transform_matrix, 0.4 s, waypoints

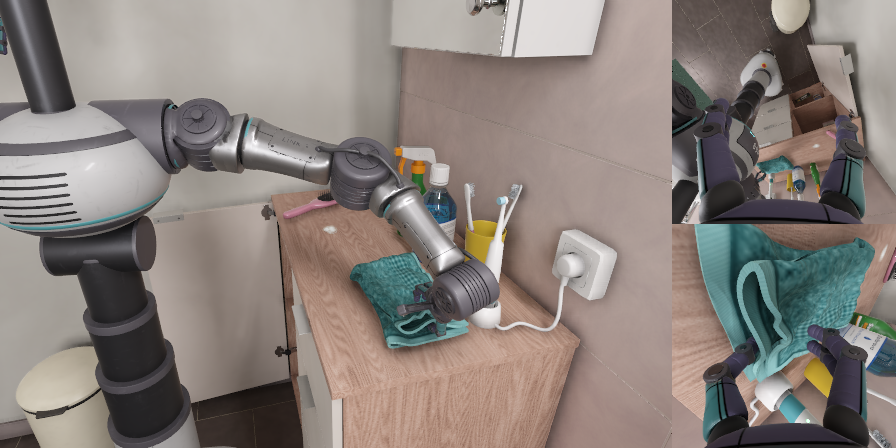R -85 -520 865, 69 2 -73, 71 20 68, 38, tips 0 -25 96, 8 24 97, -8 24 97. L 262 170 1263, 0 0 -100, 94 -34 0, 83, tips 0 50 96, 8 -49 97, -8 -49 97. Camera -618 -322 1290, 90 -8 -43, -10 -100 -1
right matrix: -0.157 0.708 0.688 -0.085 0.980 0.199 0.019 -0.520 -0.124 0.677 -0.725 0.865; gripper: 0.038; thumb: 0.000 -0.025 0.096; index: 0.008 0.024 0.097; middle: -0.008 0.024 0.097
left matrix: 0.345 0.939 0.002 0.262 0.939 -0.345 -0.002 0.170 -0.001 0.003 -1.000 1.263; gripper: 0.083; thumb: 0.000 0.050 0.096; index: 0.008 -0.049 0.097; middle: -0.008 -0.049 0.097

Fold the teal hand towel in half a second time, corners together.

right matrix: -0.154 0.785 0.601 -0.113 0.981 0.195 -0.003 -0.525 -0.119 0.589 -0.799 0.877; index: 0.008 0.025 0.097
left matrix: 0.356 0.935 0.001 0.262 0.935 -0.356 0.002 0.170 0.003 0.000 -1.000 1.263
